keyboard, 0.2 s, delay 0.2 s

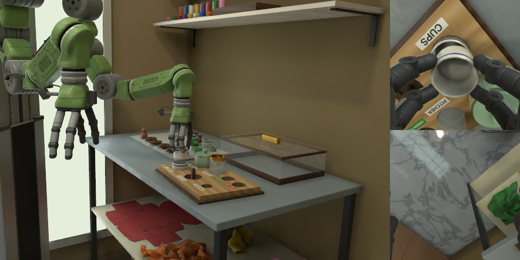R -280 220 879, 0 100 0, 16 0 99, 126, tips 18 -74 147, 18 74 147, -18 74 147, -18 -74 147. L -42 326 1330, 0 100 1, 30 -1 95, 34, tips 19 25 146, 18 -25 146, -18 -25 146, -18 25 146. Base. Camera 429, 1 19 98, 100 -3 0

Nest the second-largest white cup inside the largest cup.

L> x15
